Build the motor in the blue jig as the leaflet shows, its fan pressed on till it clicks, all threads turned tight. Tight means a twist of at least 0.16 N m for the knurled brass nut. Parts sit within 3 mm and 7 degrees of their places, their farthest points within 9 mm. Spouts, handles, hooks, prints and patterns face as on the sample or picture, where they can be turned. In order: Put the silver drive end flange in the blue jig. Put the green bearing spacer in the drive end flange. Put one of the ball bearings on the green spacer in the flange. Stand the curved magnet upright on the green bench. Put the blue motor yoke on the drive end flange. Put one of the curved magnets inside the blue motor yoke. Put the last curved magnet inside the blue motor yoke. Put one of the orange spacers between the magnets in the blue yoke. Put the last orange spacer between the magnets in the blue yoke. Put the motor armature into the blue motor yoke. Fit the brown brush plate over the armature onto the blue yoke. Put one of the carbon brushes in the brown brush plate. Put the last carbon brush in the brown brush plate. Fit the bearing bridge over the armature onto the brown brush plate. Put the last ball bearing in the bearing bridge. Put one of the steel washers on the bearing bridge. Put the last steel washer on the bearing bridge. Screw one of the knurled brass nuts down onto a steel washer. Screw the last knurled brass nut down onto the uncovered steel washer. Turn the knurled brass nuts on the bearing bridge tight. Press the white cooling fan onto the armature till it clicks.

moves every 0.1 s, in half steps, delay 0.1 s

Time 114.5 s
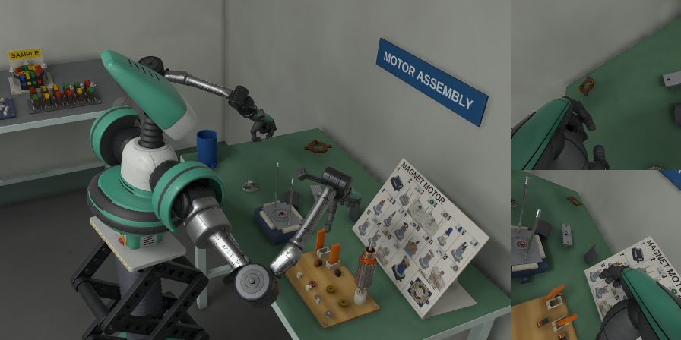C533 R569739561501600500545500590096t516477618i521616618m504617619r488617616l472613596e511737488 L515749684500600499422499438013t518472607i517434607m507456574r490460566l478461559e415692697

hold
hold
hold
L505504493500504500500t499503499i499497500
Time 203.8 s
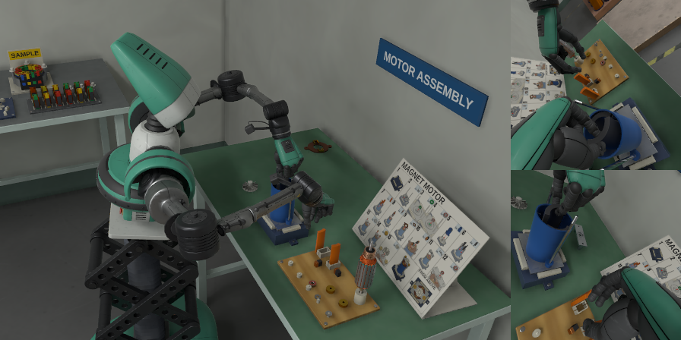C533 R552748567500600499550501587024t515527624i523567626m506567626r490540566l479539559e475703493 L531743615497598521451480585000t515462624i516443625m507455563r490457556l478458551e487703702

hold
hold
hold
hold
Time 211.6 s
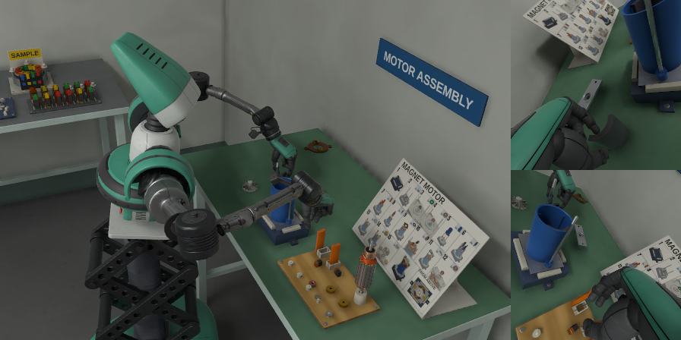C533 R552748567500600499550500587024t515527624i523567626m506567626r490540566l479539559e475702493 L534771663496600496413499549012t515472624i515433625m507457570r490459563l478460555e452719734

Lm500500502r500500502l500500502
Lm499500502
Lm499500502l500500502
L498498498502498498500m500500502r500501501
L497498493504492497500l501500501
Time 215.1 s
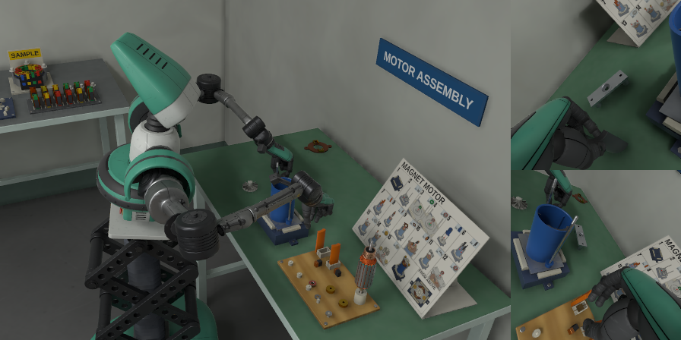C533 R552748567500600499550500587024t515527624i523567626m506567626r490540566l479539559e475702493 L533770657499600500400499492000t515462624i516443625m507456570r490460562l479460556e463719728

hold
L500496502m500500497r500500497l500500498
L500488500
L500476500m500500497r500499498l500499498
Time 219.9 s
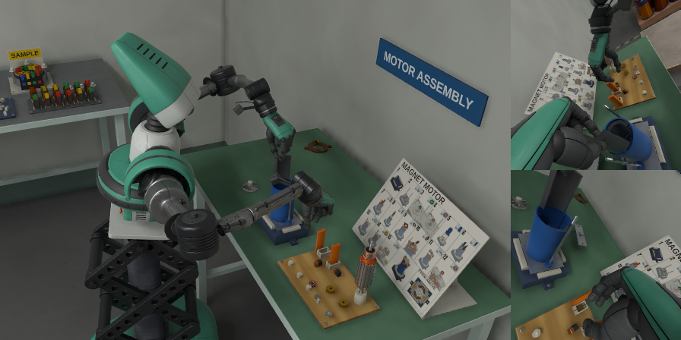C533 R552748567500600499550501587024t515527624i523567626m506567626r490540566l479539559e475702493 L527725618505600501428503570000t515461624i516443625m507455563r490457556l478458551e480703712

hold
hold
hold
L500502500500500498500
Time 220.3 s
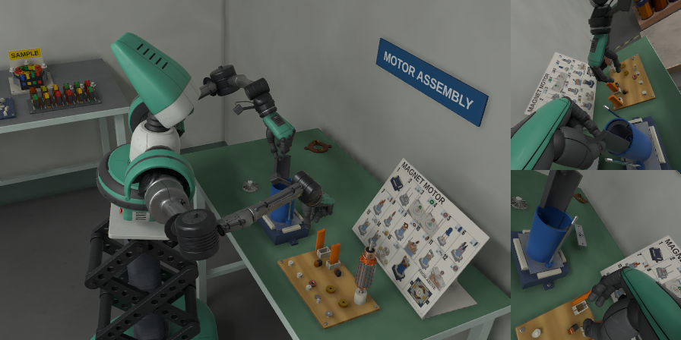C533 R552748567500600499550500587024t515527624i523567626m506567626r490540566l479539559e475702493 L527725618505600501428503570000t515461624i516443625m507455563r490457556l478458551e480702712

L500504502
L500510502500500498500
L498512500
L498514500
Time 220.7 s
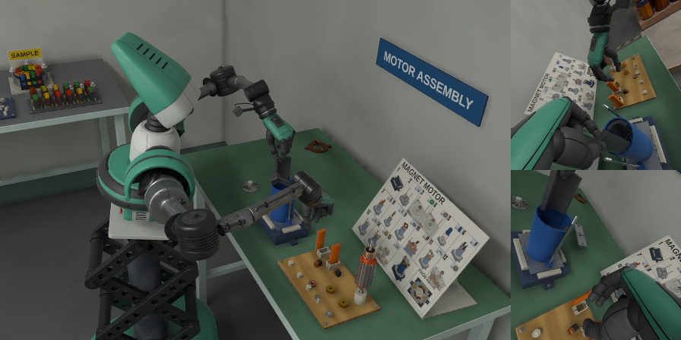C533 R552748567500600499550501587024t515527624i523567626m506567626r490540566l479539559e475702493 L527727618506600501428504570000t515461624i516443625m507455563r490457556l478458551e480703712

L500516500
L500518500
L500516500
L500514500
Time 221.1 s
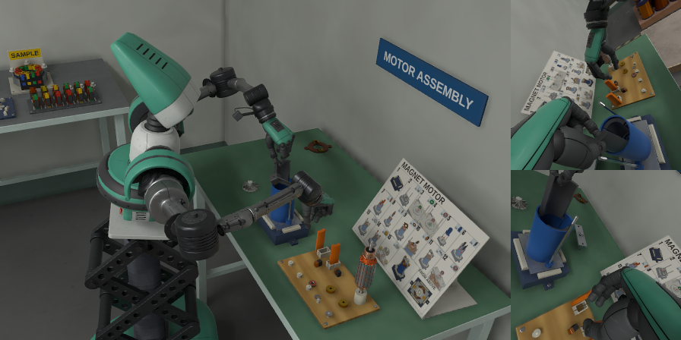C533 R552748567500600499550500587024t515527624i523567626m506567626r490540566l479539559e475702493 L527731618506600501428504570000t515461624i516443625m507455563r490457556l478458551e480705713

L500512500
L500508500
hold
Lt507471486
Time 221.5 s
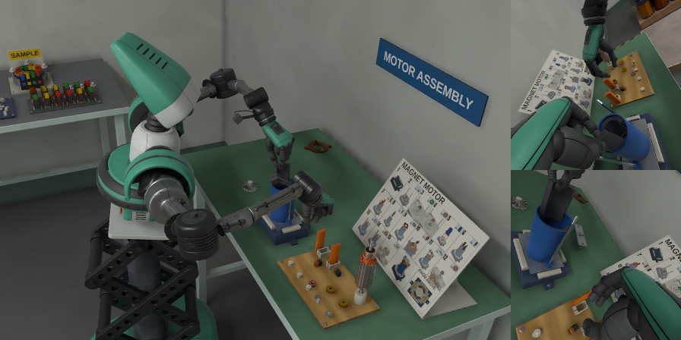C533 R552748567500600499550500587024t515527624i523567626m506567626r490540566l479539559e475702493 L527733618506600501428504570000t515461624i516443625m507455563r490457556l478458551e480706713

hold
L500500500
L500510500
L498522500
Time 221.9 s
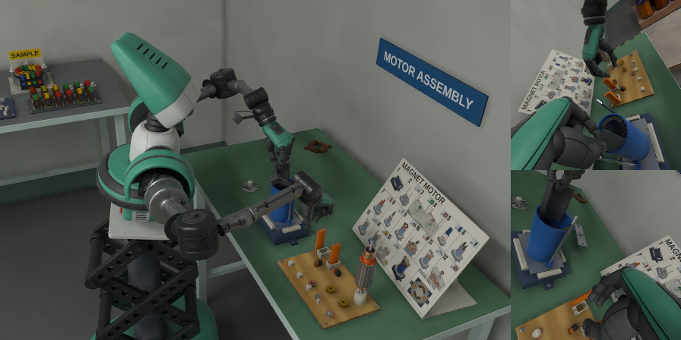C533 R552748567500600499550500587024t515527624i523567626m506567626r490540566l479539559e475702493 L527733618506600501428504570000t516462624i516443625m507455563r490457556l478458551e480706713

L500534500
L502540500
L502538500
L500528502
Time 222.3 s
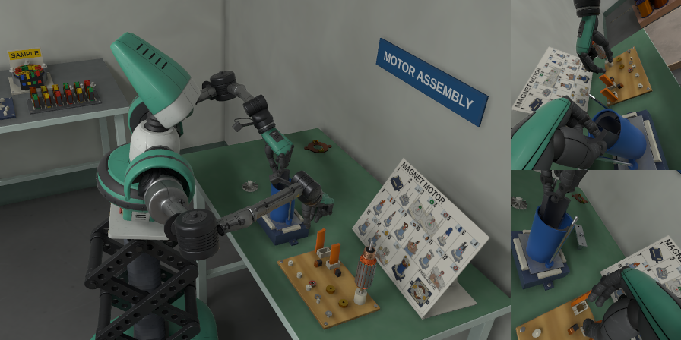C533 R552748567500600499550500587024t515527624i523567626m506567626r490540566l479539559e475702493 L527740618506600501428504570000t516462624i516443625m507455563r490457556l478458551e480709714

L500520502
L500512500e497500505
Le498496502
hold
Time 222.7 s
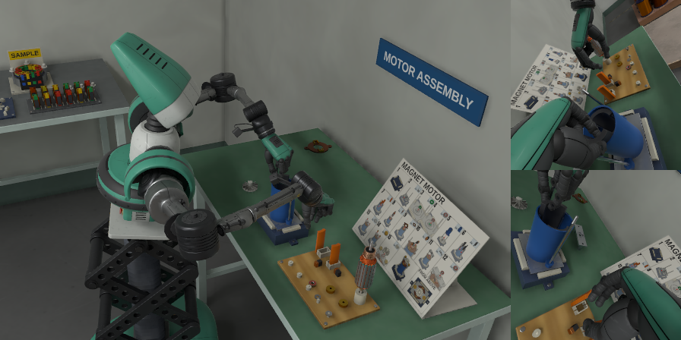C533 R552748567500600499550500587024t515527624i523567626m506567626r490540566l479539559e475702493 L527744618506600500428504570000t516462624i516443625m507455563r490457556l478458551e479711715

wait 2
Lt502485494i502514494
Lt500499500i500501500
Lt500501500i500499500
Lt501501500i500499500
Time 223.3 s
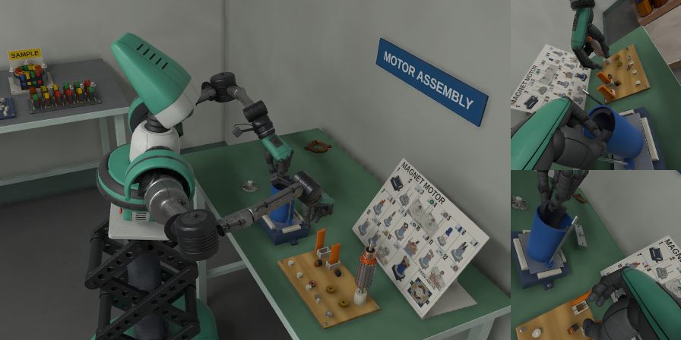C533 R552748567500600499550500587024t515527624i523567626m506567626r490540566l479539559e475703492 L527744618506600501428504570000t516463624i516442625m507455563r490457556l478458551e479711715

L500500500t501501499i500498499
Lt500502500
Lt500503500i499497500
Lt500503500m500500501
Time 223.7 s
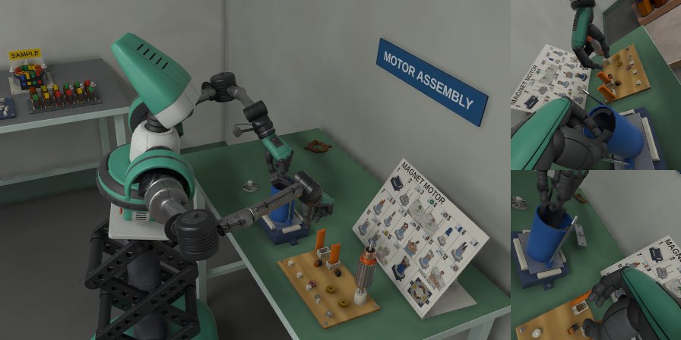C533 R552748567500600499550500587024t515527624i523567626m506567626r490540566l479539559e475703492 L527744618506600501428504570003t516465624i516440624m507455563r490457556l478458551e479711715

Lt500503500i500499501m500500502r500501502l500501501
Lt499502500m500501507r500502506l500502505
Lm500501504r500501504l500501504
Lt499501500i499500500m499501507r500501503l500501502
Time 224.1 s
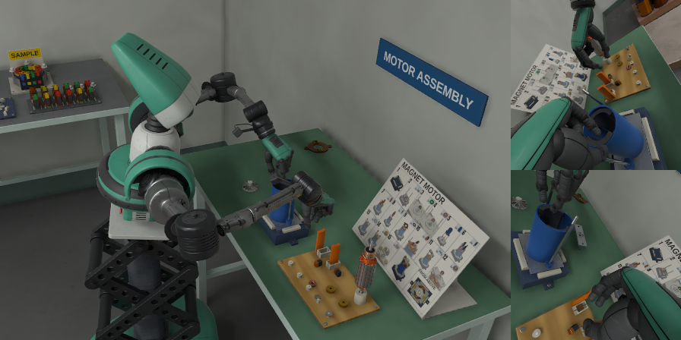C533 R552748567500600499550501587024t515527624i523567626m506567626r490540566l479539559e475703492 L527744618506600501428504570007t516468624i516438626m507456567r490459560l478460554e479711715

Lm499500505r500502504l501502503
Li500499500m500500505
hold
L497500505500502502500r500500502l500500501
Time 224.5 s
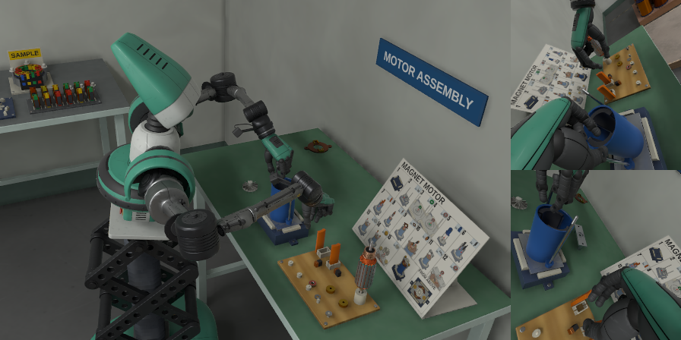C533 R552748567500600499550500587024t515527624i523567626m506567626r490540566l479539559e475703492 L527744618506600501428504570007t515469624i515437626m506456573r490461564l479462558e479711715

L492500510499504506500l500499501
L488504512498504511500r500499501
L490510510500504508500r500499501l500499501
L495512505
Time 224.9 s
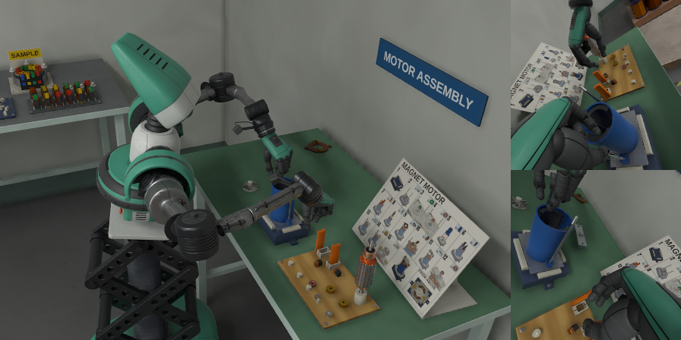C533 R552748567500600499550500587024t515527624i523567626m506567626r490540566l479539559e475703492 L525745620501600500430501571008t515469624i516437626m507456574r490460566l479461559e478711716

L496514503500502502500
L498512502m499501501
hold
L498510502
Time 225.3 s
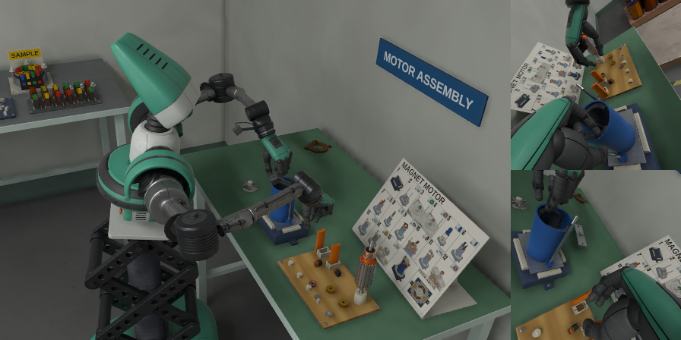C533 R552748567500600499550500587024t515527624i523567626m506567626r490540566l479539559e475703492 L525746620501600500431501572008t515469624i515437625m506456574r490460566l478461559e478712716

hold
hold
L498498502i499501500
L498488502r499500500
L498478502
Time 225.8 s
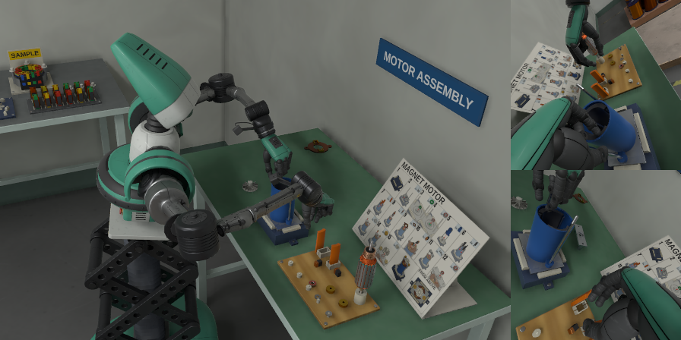C533 R552748566500600499550500587024t515527624i523567626m506567626r490540566l479539559e475703492 L525746620501600500431500572008t515469624i515436626m506457575r490460566l478461559e478712716

L498474502
L498482502
L500492502
Li500499500r501500500
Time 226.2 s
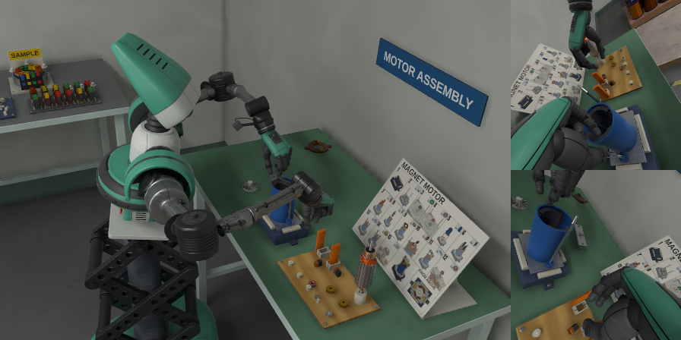C533 R552748566500600499550500587024t515527624i523567626m506567626r490540566l479539559e475703492 L524742620500600500431500572007t515469624i515438625m506457575r489460566l478461559e478710716

hold
hold
Rt500496501i500506501m500496497
Rt500484502i498519502m499484485 Lm501500499
Rt500471501i497530500m499477467
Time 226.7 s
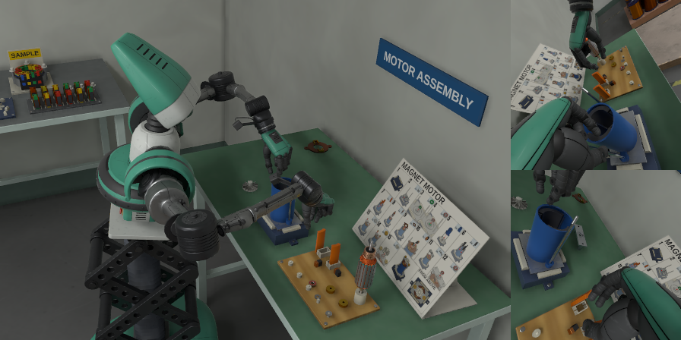C533 R552748567500600499550500587027t515525625i523571626m506564623r490540566l479539559e475703493 L524742620500600500431500572007t515469624i515437625m506457575r490460566l478461559e478710716

Rt500468498i493530497m500484462
Rt500476497i494520496m501495468
hold
Ri498502499m501500492
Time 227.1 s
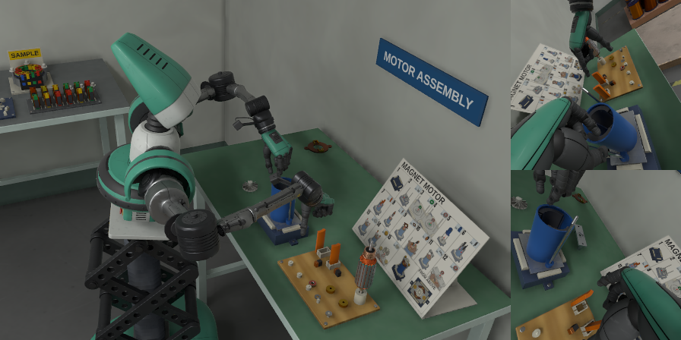C533 R552748567500600499550500587070t515490624i516605624m506544579r490540566l479539559e475703492 L524742620500600500431500572007t515469624i515437625m507456574r490460566l478461559e478710716

Rm500499497 Lm499500499
hold
Lm499500500
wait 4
R500500500500502500500t500503501i500498501 L500498500
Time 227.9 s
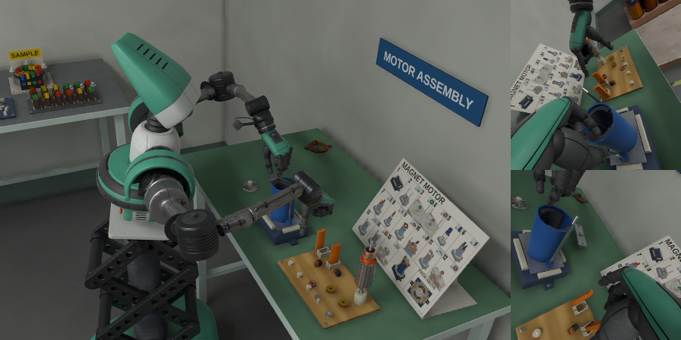C533 R552748567500600499550500587072t515487623i515605624m506543574r490540566l479539559e475703492 L524742620500600500431500572008t515469624i515437625m506456574r490460566l478461559e478710716

R502500500500508500500t500511502i500488502 L500488500m501500500
R504502499500516500500t500516501i500483501 L498476502
R508504498498526500500t500513500i500487500 L499460506500498500500
R510504500498532500500t500510500i500490500 L501448518498494500500
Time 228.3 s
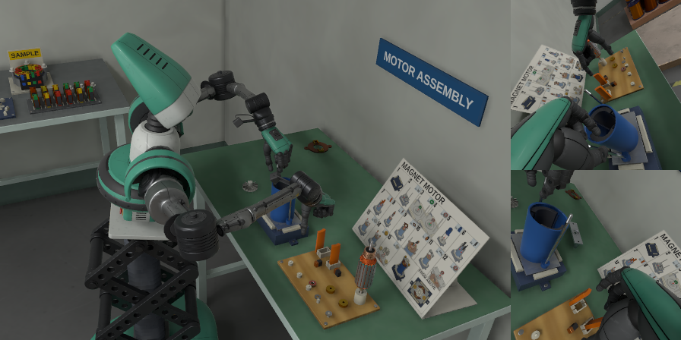C533 R552749566500600499557501582051t515501625i515590625m506543574r490540566l479539559e475703492 L524739621500600500431500572008t515469624i515437626m507456574r490460566l478461559e478709716

R512502500498536498500t500511500i500489500 L506454550500484500500
R512504500496538499500t500514500i500487500 L510470584500476500500
R510506500496538501500t500511500i500488500 L512480602500472500500e442498548
R510504500498536500500t500509500i500488500 L510486606498470502500e439498544
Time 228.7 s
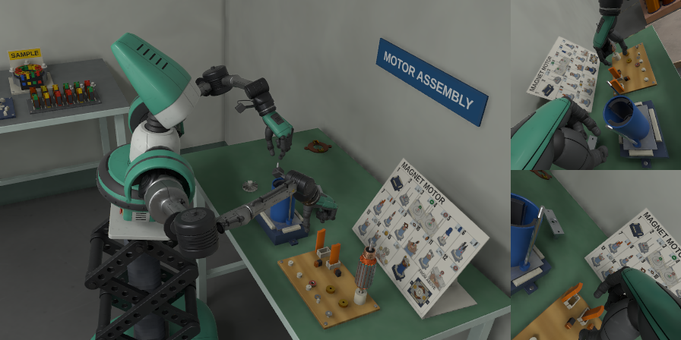C533 R555750566500600497577502564029t515515624i515576625m506543574r490540566l479539559e475701493 L526730633500600500422500562008t515469624i515437626m507456574r490460566l478461559e473707721

R512504498498536500500t500509500i500495500 L512486604500470502500e441500540
R511506496498538500500t501509500i500495500 L512486602500470500500e445500531
R512504498498538498500t501508498i501489497m500500499r500500499 L514484601500470500500
R512506498498536500500t500501500i500498500m500501500r499500500 L511490600500470502500
